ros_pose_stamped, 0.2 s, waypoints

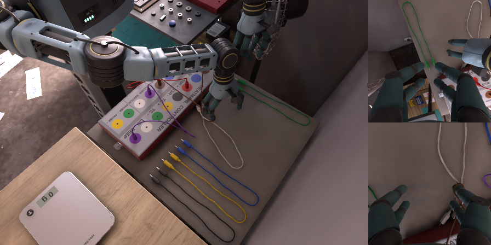R 534 85 38, 16 -8 -98, -42 -91 0, 85, tips 19 -51 131, 19 51 131, -19 50 131, -19 -50 131. L 521 229 175, 20 -7 -98, -35 -94 0, 19, tips 19 17 131, 19 -17 131, -19 -17 131, -19 17 131. Base. Camera 745 -328 751, -34 35 -87, 77 64 -4
right_pose: {position: {x: 0.5338, y: 0.0854, z: 0.0379}, orientation: {x: 0.973, y: -0.214, z: 0.087, w: 0.020}}
right_gripper: {position: 0.0853}
right_thumb: {thumb_x: 0.0186, thumb_y: -0.0507, thumb_z: 0.1311}
right_index: {index_x: 0.0186, index_y: 0.0509, index_z: 0.1312}
right_middle: {middle_x: -0.0186, middle_y: 0.0500, middle_z: 0.1311}
right_ring: {ring_x: -0.0186, ring_y: -0.0500, ring_z: 0.1311}
left_pose: {position: {x: 0.5205, y: 0.2288, z: 0.1746}, orientation: {x: 0.979, y: -0.174, z: 0.104, w: 0.019}}
left_gripper: {position: 0.0186}
left_thumb: {thumb_x: 0.0187, thumb_y: 0.0174, thumb_z: 0.1306}
left_index: {index_x: 0.0186, index_y: -0.0174, index_z: 0.1308}
left_middle: {middle_x: -0.0186, middle_y: -0.0169, middle_z: 0.1310}
left_ring: {ring_x: -0.0186, ring_y: 0.0166, ring_z: 0.1309}
base: {forward: 0.0000, left: 0.0000, turn_left: 0.000}

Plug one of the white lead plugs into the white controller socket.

right_pose: {position: {x: 0.5340, y: 0.0854, z: 0.0379}, orientation: {x: 0.973, y: -0.214, z: 0.087, w: 0.020}}
right_gripper: {position: 0.0914}
right_thumb: {thumb_x: 0.0186, thumb_y: -0.0509, thumb_z: 0.1311}
right_index: {index_x: 0.0186, index_y: 0.0572, index_z: 0.1318}
right_middle: {middle_x: -0.0186, middle_y: 0.0503, middle_z: 0.1311}
right_ring: {ring_x: -0.0186, ring_y: -0.0504, ring_z: 0.1310}
left_pose: {position: {x: 0.5208, y: 0.2288, z: 0.1745}, orientation: {x: 0.979, y: -0.174, z: 0.104, w: 0.019}}
left_gripper: {position: 0.0185}
left_thumb: {thumb_x: 0.0187, thumb_y: 0.0177, thumb_z: 0.1306}
left_index: {index_x: 0.0186, index_y: -0.0177, index_z: 0.1309}
left_middle: {middle_x: -0.0186, middle_y: -0.0165, middle_z: 0.1309}
left_ring: {ring_x: -0.0186, ring_y: 0.0165, ring_z: 0.1308}
base: {forward: 0.0001, left: -0.0002, turn_left: 0.000}
